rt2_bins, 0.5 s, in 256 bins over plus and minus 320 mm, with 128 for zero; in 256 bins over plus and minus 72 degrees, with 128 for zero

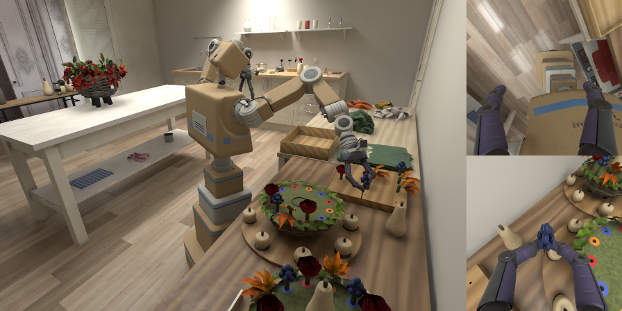R 160 -774 168, -29 -71 -65, -92 38 -1, 2, tips 0 -8 145, 0 10 145. L 251 130 315, 0 0 -100, 0 -100 0, 126, tips 0 75 146, 0 -74 147. Base. Camera -580 -1238 648, 43 80 -42, 87 -48 -4

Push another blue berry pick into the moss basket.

0 75 130 134 128 128 92 255 128 128 128 128 128 128 128 128 128 128 128 128 0 128 128 128 128 128 128 128 128 128
